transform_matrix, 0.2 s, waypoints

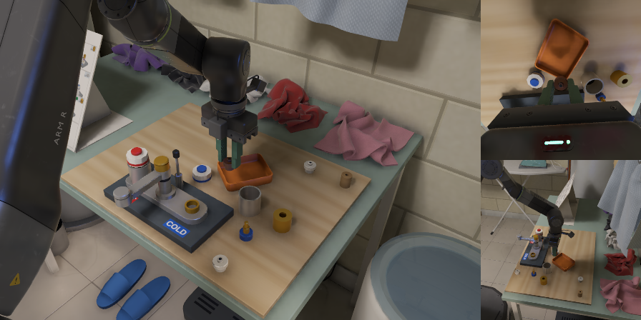R 617 183 92, -1 0 -100, 6 -100 0, 27. Base. Camera 119 -284 619, 59 52 -61, 66 -75 1
matrix: 0.998 0.058 -0.009 0.617 0.058 -0.998 -0.001 0.183 -0.009 0.000 -1.000 0.092; gripper: 0.027
base: 0.000 0.000 0.000

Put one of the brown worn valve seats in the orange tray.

matrix: 0.998 0.057 -0.003 0.641 0.057 -0.998 0.000 0.187 -0.003 0.000 -1.000 0.083; gripper: 0.019
